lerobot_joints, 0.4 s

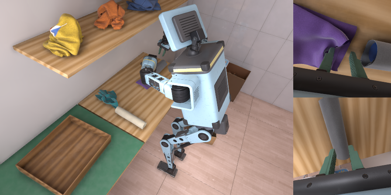R joints 88 66 -56 114 -103 96 133, 478 -358 178, 14 0 -99, 99 1 14, 30. L joints 97 -18 -93 53 74 -80 72, 467 -170 22, -1 -4 -100, -1 -100 4, 35. Torso joints 398. Base. Camera -139 1115 1149, 31 -65 -69, -85 -51 10
{"right_j1.pos": 88.4, "right_j2.pos": 66.1, "right_j3.pos": -55.6, "right_j4.pos": 114.3, "right_j5.pos": -102.9, "right_j6.pos": 95.6, "right_j7.pos": 132.8, "right_grip.pos": 27, "left_j1.pos": 97.5, "left_j2.pos": -18.2, "left_j3.pos": -92.8, "left_j4.pos": 53.3, "left_j5.pos": 73.5, "left_j6.pos": -79.6, "left_j7.pos": 72.4, "left_grip.pos": 32, "t1.pos": 398.0, "forward.pos": 0.0, "left.pos": 0.0, "turn_left.pos": 0.0}

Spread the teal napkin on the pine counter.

{"right_j1.pos": 88.4, "right_j2.pos": 66.1, "right_j3.pos": -55.6, "right_j4.pos": 114.3, "right_j5.pos": -102.9, "right_j6.pos": 95.6, "right_j7.pos": 132.9, "right_grip.pos": 27, "left_j1.pos": 99.4, "left_j2.pos": -16.9, "left_j3.pos": -90.8, "left_j4.pos": 56.6, "left_j5.pos": 74.3, "left_j6.pos": -81.7, "left_j7.pos": 73.1, "left_grip.pos": 32, "t1.pos": 398.0, "forward.pos": -0.2, "left.pos": -0.1, "turn_left.pos": 0.0}
